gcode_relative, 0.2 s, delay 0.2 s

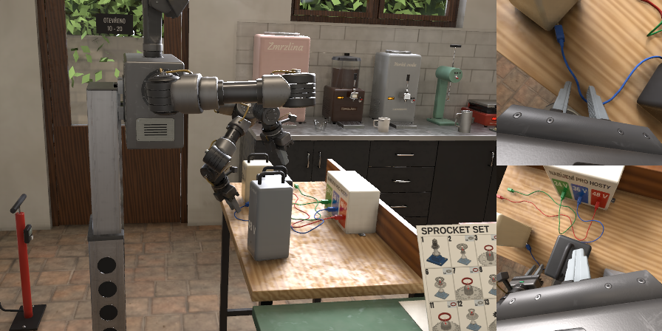R 503 -73 281, 43 22 -87, 46 -89 0, 0. L 377 134 30, 49 19 -85, 37 -93 0, 30. Base. Camera -59 -1756 757, 24 93 -27, 97 -24 4

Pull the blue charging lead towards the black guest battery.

T2 G91 G1 X15.2 Y25.5 Z0.7 A0.0 B0.0 C-3.5 S34.0
